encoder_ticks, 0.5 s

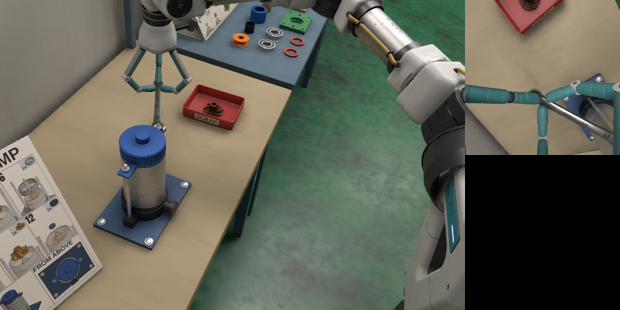R joints 110 48 -97 95 95 -94 -65, 654 -302 942, 3 -7 -100, -37 93 -7, 10, tips 0 -11 166, 10 5 167, -11 6 167. Torso joints 264. Base. Camera 328 430 1573, 12 -69 -71, -95 -29 12
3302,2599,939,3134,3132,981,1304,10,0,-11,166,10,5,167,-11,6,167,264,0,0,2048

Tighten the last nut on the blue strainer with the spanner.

3333,2681,925,3265,3156,962,1640,0,0,-10,165,4,3,163,-5,5,163,263,0,0,2048
